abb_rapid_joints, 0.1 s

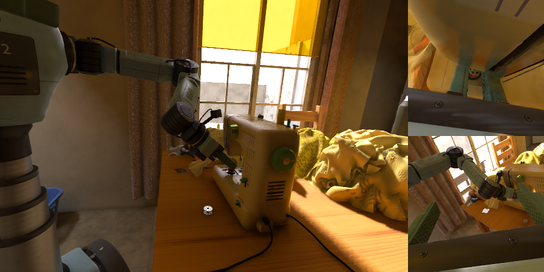R joints 52 31 -32 99 125 -67 138, 434 -40 364, -16 98 -7, 98 15 -12, 110. L joints 84 54 -113 110 -151 86 119, 497 389 76, 51 57 -64, 74 -67 0, 18. Torso joints 235. Camera 735 -111 295, -54 80 -24, 82 57 5
T_ROB_R: MoveAbsJ [52.3,31.0,-32.2,99.3,124.6,-67.3,138.2], vmax, fine, tool0;
T_ROB_R: g_MoveTo 110.0;
T_ROB_L: MoveAbsJ [84.1,54.4,-112.8,109.7,-150.6,86.3,119.5], vmax, fine, tool0;
T_ROB_L: g_MoveTo 17.9;
Set_torso [234.9];

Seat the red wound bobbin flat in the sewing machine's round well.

T_ROB_L: MoveAbsJ [83.0,53.9,-113.1,108.8,-151.5,85.7,120.2], vmax, fine, tool0;
T_ROB_L: g_MoveTo 13.1;
